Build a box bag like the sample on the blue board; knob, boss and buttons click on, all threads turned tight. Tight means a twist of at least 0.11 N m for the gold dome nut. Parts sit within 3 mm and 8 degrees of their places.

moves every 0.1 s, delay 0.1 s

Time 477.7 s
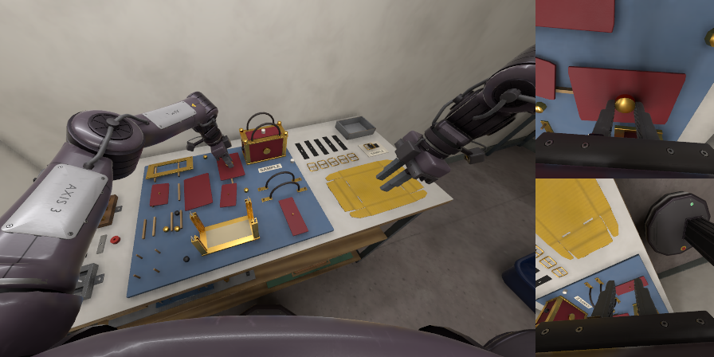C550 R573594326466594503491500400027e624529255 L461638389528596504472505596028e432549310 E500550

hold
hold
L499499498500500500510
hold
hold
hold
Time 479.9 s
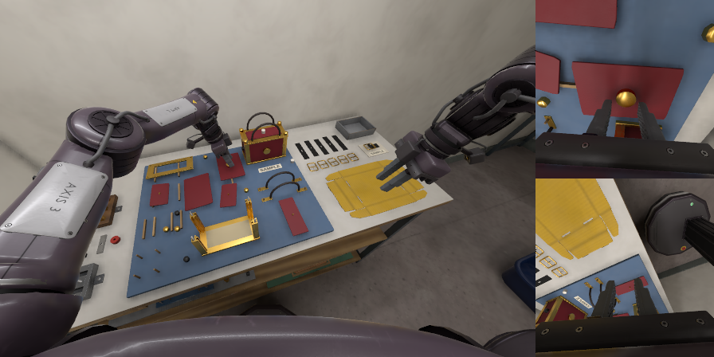C550 R573594326466594503491500400027e624530255 L461636389528596503472505596038e433548311 E500550

L499499497
L499499497500500500462
hold
hold
hold
hold
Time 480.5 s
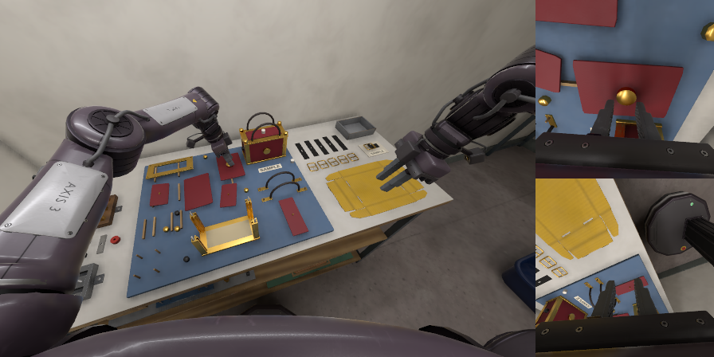C550 R573594326466594503491500400027e624530255 L462635389528596503472505596024e433547311 E500550

hold
hold
hold
L499500497
L499502497
L499505497
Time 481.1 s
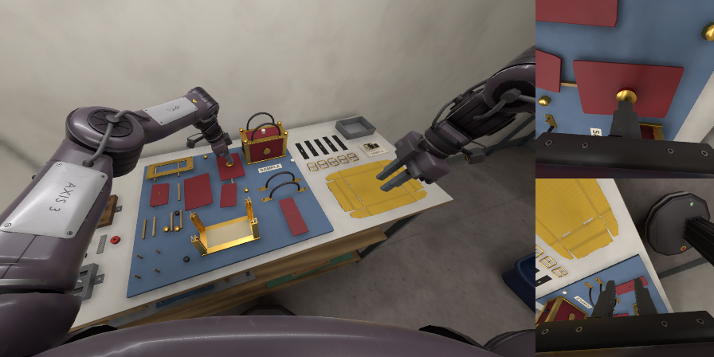C550 R573594326466594503491500400027e624530255 L462636389528596503472505596000e433547311 E500550

L499505497
L499506497
L499508497
L499509497
L499511497
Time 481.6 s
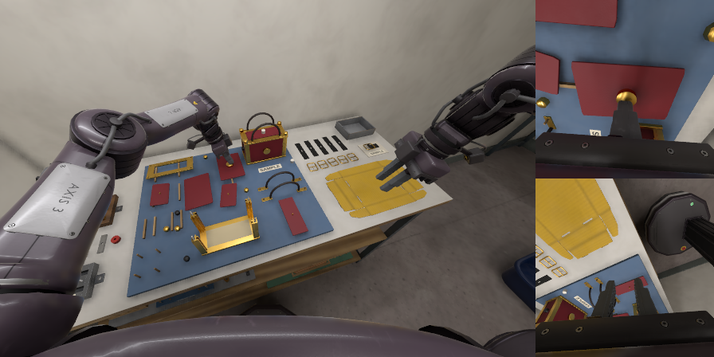C549 R573594327466594503491500400027e624530255 L461637389528596504472505596000e433549311 E500550

L499512497
L499514497
L499515497
L499517497
L499518497
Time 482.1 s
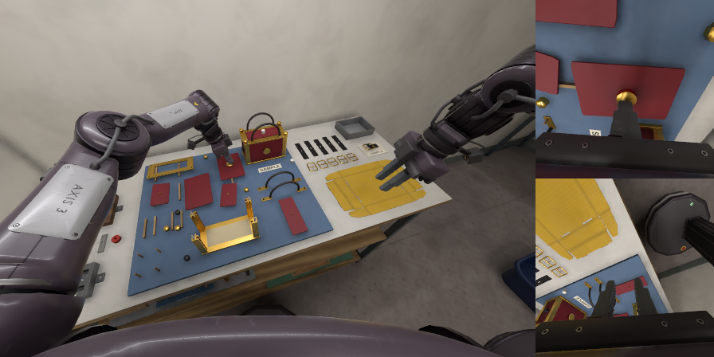C549 R573595327466594503491500400027e623529257 L461637390528596504472505596000e434550312 E500550

L499519496
L499521496
L499522496
L499501500500500500500
L499501499
